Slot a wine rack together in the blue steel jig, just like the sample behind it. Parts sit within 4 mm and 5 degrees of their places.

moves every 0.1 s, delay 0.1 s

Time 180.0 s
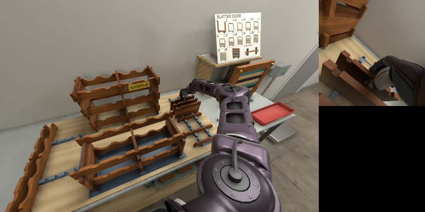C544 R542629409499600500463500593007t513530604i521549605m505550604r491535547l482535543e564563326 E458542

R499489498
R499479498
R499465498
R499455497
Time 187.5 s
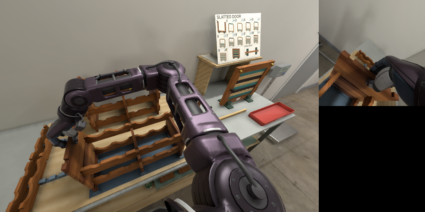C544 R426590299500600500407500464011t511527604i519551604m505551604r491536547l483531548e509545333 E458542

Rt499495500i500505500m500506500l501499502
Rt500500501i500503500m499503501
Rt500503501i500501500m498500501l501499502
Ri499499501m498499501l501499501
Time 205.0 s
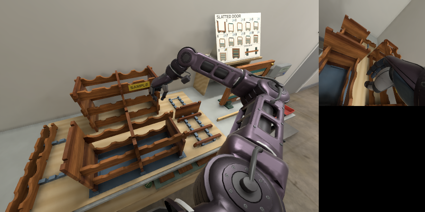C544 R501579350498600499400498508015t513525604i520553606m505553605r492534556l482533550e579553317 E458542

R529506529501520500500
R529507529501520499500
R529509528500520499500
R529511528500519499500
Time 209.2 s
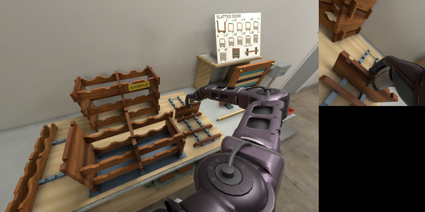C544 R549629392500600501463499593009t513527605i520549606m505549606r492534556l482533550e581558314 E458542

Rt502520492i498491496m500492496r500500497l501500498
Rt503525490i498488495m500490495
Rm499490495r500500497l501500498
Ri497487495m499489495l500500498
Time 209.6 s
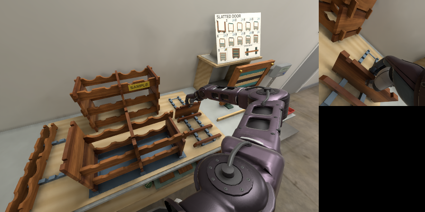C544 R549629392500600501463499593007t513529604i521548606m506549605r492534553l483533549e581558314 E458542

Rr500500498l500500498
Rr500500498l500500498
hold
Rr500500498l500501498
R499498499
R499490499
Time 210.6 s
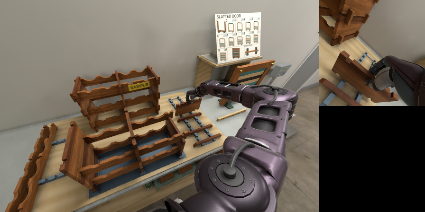C544 R549620392500600501463499593007t513529604i520548606m505548605r492534548l482535543e583556312 E458542

R502446494500495500500
R504450487500490500500
R505457481500484500500
R504466478500481500500
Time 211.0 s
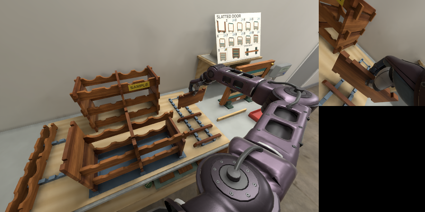C544 R550599388500600501454499589007t513529604i520548606m505548605r491535547l482535543e587552307 E458542

R501472477499480500500
R499477477499480500500
R497480477499480500500e505503493
R494480476500480500500
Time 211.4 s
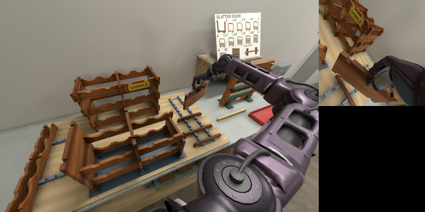C544 R551588379500600501431500573007t513529604i520548606m505548605r491535547l482535543e591551302 E458542

R492482476500480500500
R490483475500480500500
R488484475499480500500
R486484475499480500500e500494499
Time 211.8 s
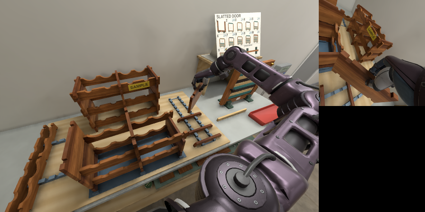C544 R548581370500600501414499551007t513529604i520548606m505548605r491535547l482535543e593551299 E458542

R484486476499480500500e499489500
R483487476499479500500e499489500
R482488477499480500500e498489501
R480489477500480500500e497490503
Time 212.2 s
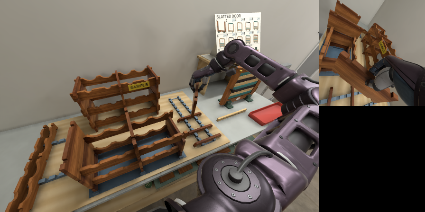C544 R543576360500600500403500525007t513529604i520548606m505548605r491535547l482535543e593548299 E458542

R479491477500480500500e497489502
R479491478500480500500e496491504
R478493478499480500500e494491507
R477495479499481500500e494492507
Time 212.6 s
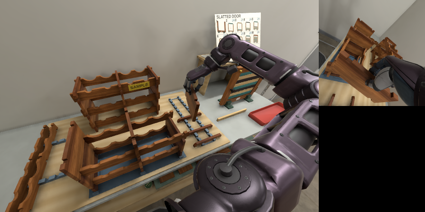C544 R535572351500600501400500497007t513529604i520548606m505548605r491535547l482535543e592543299 E458542

R476498480499481500500e493489507
R475501480500483500500e493490507
R474505480500485501500e493492507
R477511483500489501500e495494505
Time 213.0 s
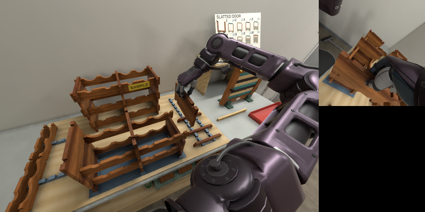C544 R525572343500600500404501471007t513529604i520548606m505548605r491535547l482535543e589540302 E458542

R483516487500493500500e496494503
R490515492500496500500e498496501
R495512496e498497501
R498507499e499497500
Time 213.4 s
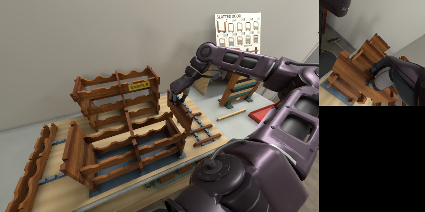C544 R520578338500600500408500462007t513529604i520548606m505548605r491535547l482535543e588537304 E458542

hold
R499500499i498488495r500501499
hold
hold
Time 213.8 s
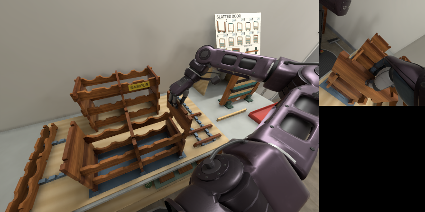C544 R519579338500600500407500462007t513529604i520548606m505548605r491536547l482535543e587536304 E458542

hold
Ri498489496l501499503
hold
hold
Ri497489495l501499502
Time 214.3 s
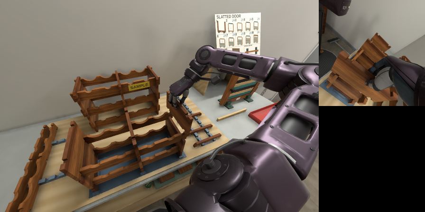C544 R520579338500600500407500462007t513529604i521548606m506549605r491536547l482534545e587536304 E458542

hold
Rl501499502
hold
hold
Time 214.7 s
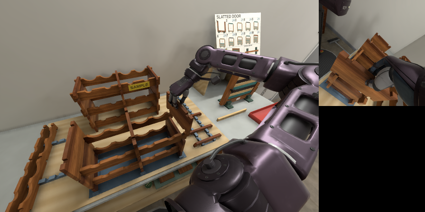C544 R520579338500600500407500462007t513529604i521548605m506549605r491536547l483533546e587536304 E458542

hold
R498503499500502501500
R498507499500504503500
R499509499
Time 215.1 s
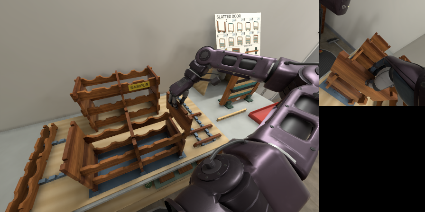C544 R519580338499600500407499464007t513529604i521548605m506549605r491536547l483533547e588536304 E458542

R499509499501502501500
R499509499
R499508499
R499508499
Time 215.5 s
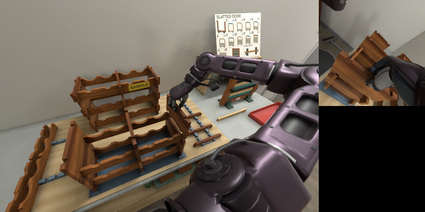C544 R519584338497600501406498466007t513529604i521548605m506549605r491536547l483533547e588536302 E458542

R499508499
R499508500
R498507500
R498504500
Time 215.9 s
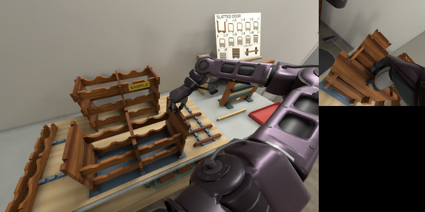C544 R519588338497600501406498466007t513529604i521548605m506549605r491536547l483533547e588536303 E458542

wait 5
R499500500
hold
hold
hold
hold
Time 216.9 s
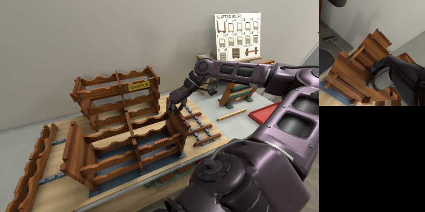C544 R519589338497600501406498466007t513529604i521548605m506549605r491536547l483533547e588537303 E458542

hold
Rt498491499i500505500m501505499l500498501
hold
Rt498490499l501498501
Rt499494500i500505500m500506500l501499502
R499500499t499501501i498504500m498503501l501499502
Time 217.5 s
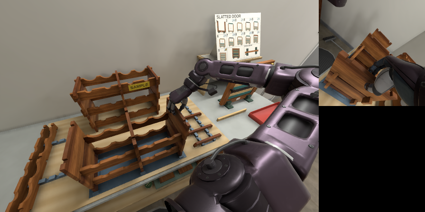C544 R519589338497600501406498466020t511520603i521553605m507553604r491536547l483530548e588537303 E458542

Rt500503501i498502500l501499502
Rt500504501i498501500m498500501
Ri498500500
hold
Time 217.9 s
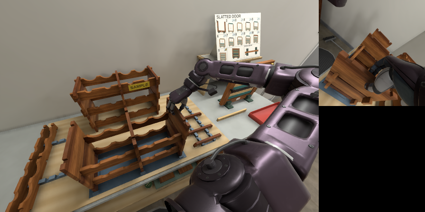C544 R519589338497600501406498466021t511522605i519556605m504556605r491536547l483529551e588537303 E458542

hold
R499495500t502502500i502498500m501498500r500498509l499504499
R499489499t502506499m501497499r500498508
R499483499t502502500i502500500m501499500r500499507
R499480499t501500500i501499500m501499500r500500502
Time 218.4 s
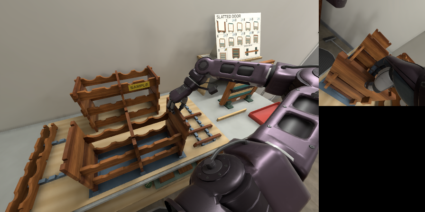C544 R519587338497600501406498466017t512525605i519554605m505554605r491534553l482532550e588537303 E458542

R499478500r500500501
R499480500t500499500i500499500
R499488500
hold
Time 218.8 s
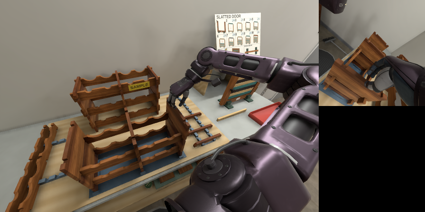C544 R519579338497600501406498466015t513525605i520553605m506554605r491534555l482533550e588536302 E458542

hold
hold
R498498499e500496499
R498492499e500491499
R499485499e500484499
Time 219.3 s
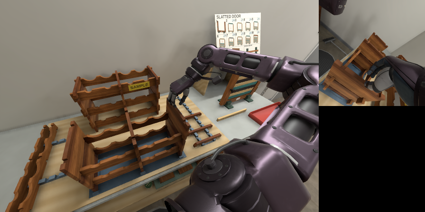C544 R519578338497600501406498466016t513525605i520553605m506553605r491534555l482533550e588535302 E458542

R499478499e500481500
R499474499e500480500
R499475500e500480500
R499480500e500480500
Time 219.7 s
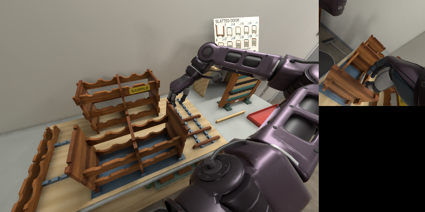C544 R519576338497600501406498466016t513525605i520553605m506553605r491534555l482533550e588535302 E458542

R499481500e500480500
R499480499e501481500
R499478499e501479500
R499477499e500477500
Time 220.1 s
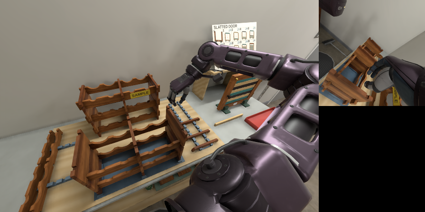C544 R519576338497600501406498466016t513525605i520553605m506553605r491534555l482533550e588535302 E458542

R499478499e500477500
R499478500e500478500
R498481500e500478500
R498487499e500481500
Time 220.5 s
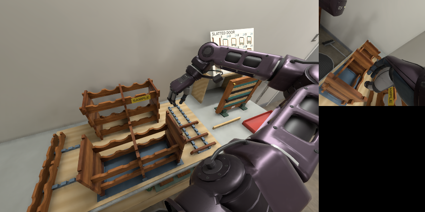C544 R519576338497600501406498466016t513525605i520553605m506553605r491534555l482533550e588535302 E458542

R499495499
hold
hold
hold
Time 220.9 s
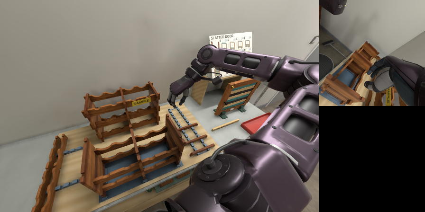C544 R519578338497600501406498466016t513525605i520553605m506553605r491534555l482533550e588535302 E458542

hold
B501501501
B503506508
R498499499 B507515520
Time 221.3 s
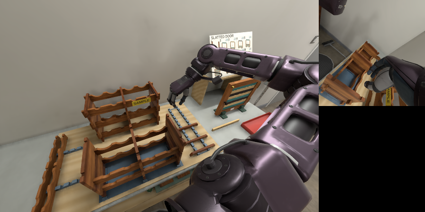C544 R519578338497600501406497466016t513525605i520553605m506553605r491534555l482533550e588535302 E458542

R495499499500500500500 B512526533
R493499499 B517536545
B520544556
B523551564
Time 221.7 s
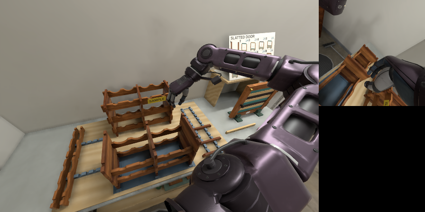C544 R518578338497600501406497466016t513525605i520553605m506553605r491534555l482533550e591535301 E458542

B525556571
B526561576
B527563580
B527563580
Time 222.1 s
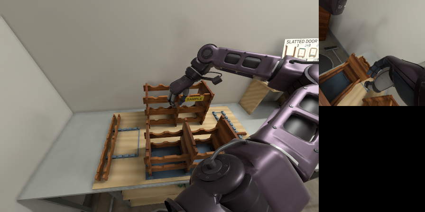C544 R519578338497600501406497466016t513525605i520553605m506553605r491534555l482533550e593535300 E458542

B527562579
B525559573
B524555568
B521547560
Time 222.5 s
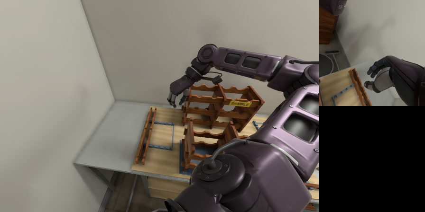C544 R519578338497600501406497466016t513525605i520553605m506553605r491534555l482533550e594535300 E458542

B518539551
B514531540
B510521526
B505511514
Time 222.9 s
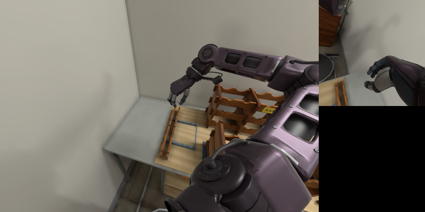C544 R520578338497600501406498466016t513525605i520553605m506553605r491534555l482533550e592535302 E458542

hold
hold
hold
hold
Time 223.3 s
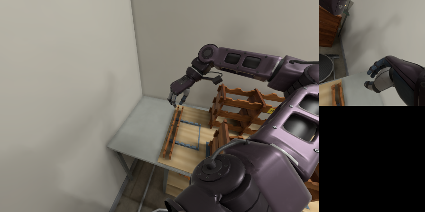C544 R519578339497600501406497466016t513525605i520553605m506553605r491534555l482533550e588535302 E458542

hold
hold
hold
hold
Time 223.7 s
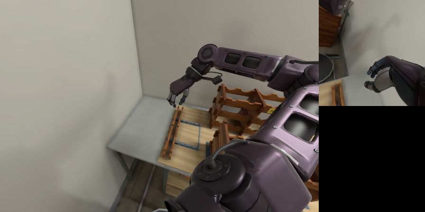C544 R519578338497600501406497466016t513525605i520553605m506553605r491534555l482533550e588535302 E458542

E497500
E479502
E449506
E415511
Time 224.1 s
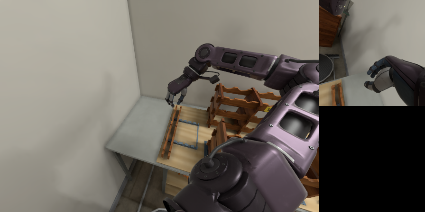C544 R515578339497600501407497463016t513525605i520553605m506553605r491534555l482533550e585535305 E456542

E391514
E384515
E396513
E426509
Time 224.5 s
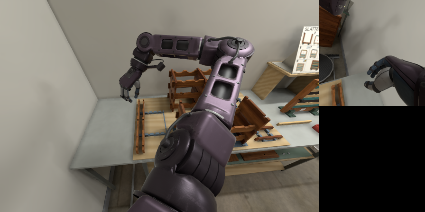C547 R467576335497600499431497427016t513525605i520553605m506553605r491534555l482533550e545534334 E431545

hold
hold
hold
hold
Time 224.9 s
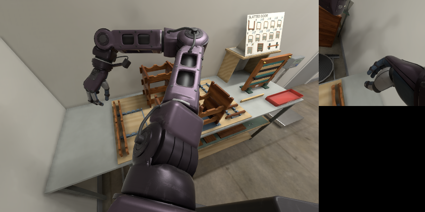C548 R447576326497600499447497415016t513525605i520553605m506553605r491534555l482533550e524533341 E420547

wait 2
R499501499
R499510504
R498522510500501500500
R496535517500505500500
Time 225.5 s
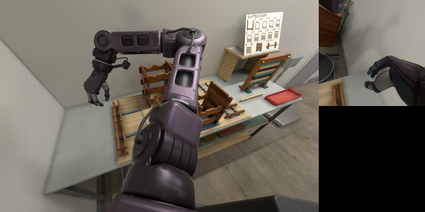C548 R447579328497600499447497415016t513525605i520553605m506553605r491534555l482533550e523534341 E420547

R494544522500509500500
R494549524501512499500
R494550525501515499500
R493550524501516499500
